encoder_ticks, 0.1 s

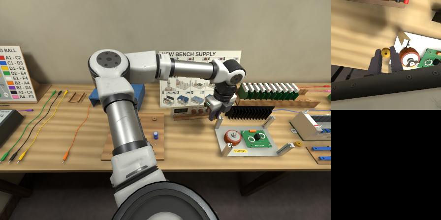R joints -29 107 95 112 76 80 -107, 645 -211 123, 0 0 -100, 43 -90 0, 19. Torso joints 670. Base. Head 0 48. Camera 249 0 609, 67 0 -74, 0 -100 0
1721,3265,3124,3325,2909,2955,833,19,670,0,0,2048,2047,2595

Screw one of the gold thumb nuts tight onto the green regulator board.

1824,3273,3141,3268,2899,2952,699,0,670,0,0,2048,2047,2595
